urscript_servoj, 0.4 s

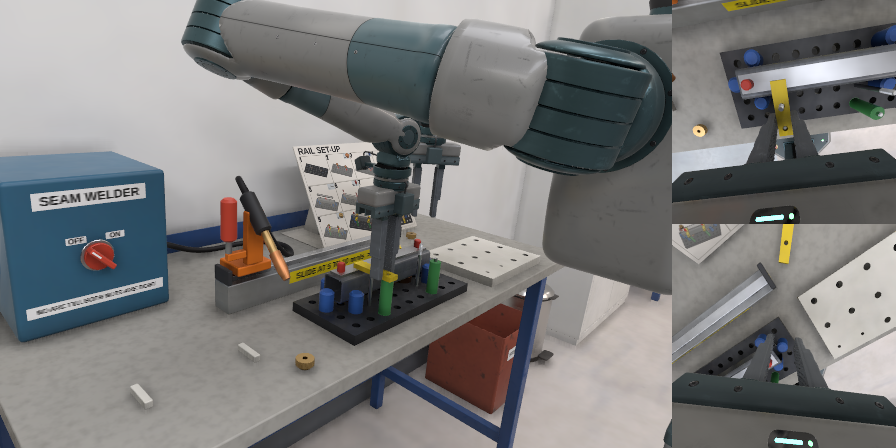R joints 94 47 -98 118 -90 84 -67, 531 -229 158, 0 0 -100, -67 -74 0, 34. L joints 101 19 -115 127 85 -67 106, 429 43 103, 0 0 -100, -1 -100 0, 23. Torso joints 770. Base. Camera -98 726 444, 67 -69 -28, -71 -71 6
servoj([1.6417, 0.8259, -1.7123, 2.0603, -1.5743, 1.4688, -1.1748]) # right
rq_move(186) # right
servoj([1.7572, 0.3264, -2.0052, 2.2091, 1.4861, -1.1679, 1.8534]) # left
rq_move(208) # left
set_torso([0.770])
set_base([0.000, 0.000, 0.0000])

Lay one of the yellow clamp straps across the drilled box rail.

servoj([1.6497, 0.8391, -1.7015, 1.9771, -1.5532, 1.4826, -1.2723]) # right
rq_move(176) # right
servoj([1.7778, 0.3301, -1.9894, 2.2140, 1.5170, -1.1762, 1.8452]) # left
rq_move(179) # left
set_base([0.000, 0.000, 0.0003])
